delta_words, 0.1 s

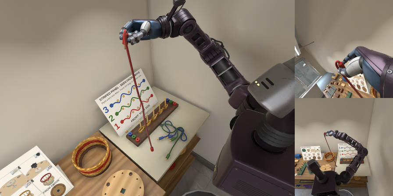R -71 176 434, -50 10 -86, -86 -13 49, 4, tips 12 28 104, 13 52 105, 6 38 53, -9 36 48, -18 35 44. Base. Camera 908, -5 68 73, 100 8 0

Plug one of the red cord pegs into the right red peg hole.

R down 28 close 4t501508498i501493498m500500500r500500500l500499500 B500500500
